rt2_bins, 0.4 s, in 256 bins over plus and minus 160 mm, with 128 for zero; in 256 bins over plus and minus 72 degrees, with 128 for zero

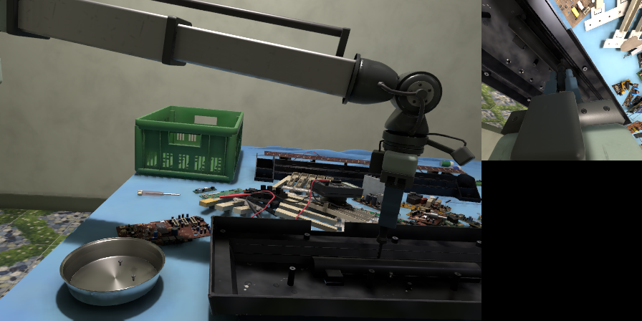R 1065 -292 105, 0 0 -100, 49 87 0, 18. Camera 746 -846 342, 9 96 -26, 99 -7 8

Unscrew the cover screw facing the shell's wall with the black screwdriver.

0 128 128 137 128 128 112 229
